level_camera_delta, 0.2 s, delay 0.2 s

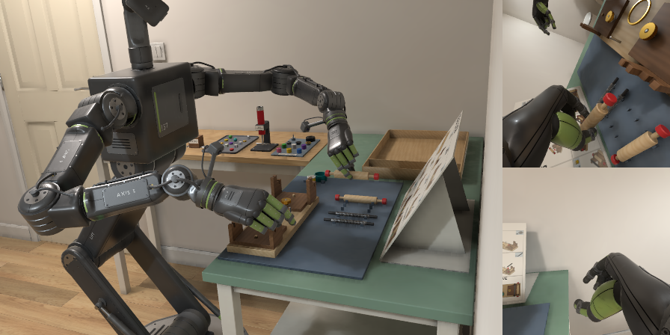R 27 434 947, 69 70 19, 57 -36 -74, 19, tips 15 23 124, 16 71 126, 7 44 74, -10 40 66, -22 39 59. L 238 489 1352, 44 88 -19, 40 0 91, 8, tips 15 -31 124, 16 -63 125, 7 -45 63, -10 -41 57, -22 -41 51. Base. Camera 608, -3 31 95, 100 9 0

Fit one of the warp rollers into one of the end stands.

R500499501500500500501t500500500i501500500m500500500r500500500l500500500 L420483539500500500492t501488496i501510497m500500500r500499499l500499499 B500500500
